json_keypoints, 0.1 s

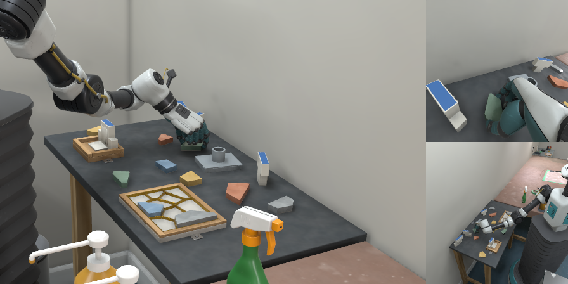R 621 -341 20, 34 -1 -94, -4 -100 0, 33, tips 15 14 124, 15 79 125, 6 44 71, -10 40 63, -21 40 56. Camera -1172 -1013 764, 88 30 -36, 34 -94 4
{"arm": {"points": [580.2, -340.0, 133.0, 622.2, -314.9, 20.3, 620.2, -367.6, 20.2], "thumb": [14.9, 13.9, 124.1], "index": [15.2, 79.5, 125.4], "middle": [6.2, 44.0, 70.9], "ring": [-9.6, 40.2, 62.8], "little": [-21.1, 39.5, 56.5]}}

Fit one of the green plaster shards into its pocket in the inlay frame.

{"arm": {"points": [580.5, -340.4, 143.9, 622.3, -322.8, 31.2, 620.8, -360.6, 31.1], "thumb": [15.9, 21.4, 123.4], "index": [15.7, 71.6, 124.4], "middle": [6.2, 44.0, 68.5], "ring": [-9.6, 40.3, 60.4], "little": [-21.1, 39.5, 54.5]}}
